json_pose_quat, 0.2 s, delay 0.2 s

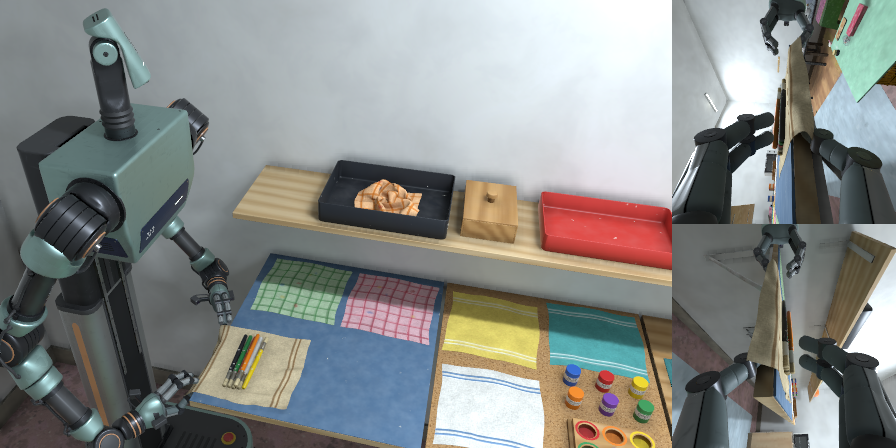R 188 -115 789, 50 87 -2, 4 0 100, 35, tips 0 -28 145, 12 24 145, -12 24 145. L 186 109 788, 51 -86 -3, -4 1 -100, 28, tips 0 27 144, 12 -18 144, -12 -19 144. Base. Camera 753 -1011 1975, -18 80 -56, 97 24 2
{"right": {"position": [0.188, -0.115, 0.789], "rotation": [0.168, 0.196, 0.688, 0.679], "gripper": 0.035, "thumb": [0.000, -0.028, 0.145], "index": [0.012, 0.024, 0.145], "middle": [-0.012, 0.024, 0.145]}, "left": {"position": [0.186, 0.109, 0.788], "rotation": [0.174, -0.201, 0.687, -0.676], "gripper": 0.028, "thumb": [0.000, 0.027, 0.144], "index": [0.012, -0.018, 0.144], "middle": [-0.012, -0.019, 0.144]}, "base": [0.000, 0.000, 0.000]}

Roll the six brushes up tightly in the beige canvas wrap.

{"right": {"position": [0.187, -0.116, 0.797], "rotation": [0.170, 0.195, 0.687, 0.679], "gripper": 0.017, "thumb": [0.000, -0.012, 0.140], "index": [0.012, 0.015, 0.143], "middle": [-0.012, 0.015, 0.143]}, "left": {"position": [0.182, 0.109, 0.797], "rotation": [0.172, -0.196, 0.686, -0.680], "gripper": 0.015, "thumb": [0.000, 0.023, 0.145], "index": [0.012, -0.022, 0.146], "middle": [-0.012, -0.022, 0.146]}}
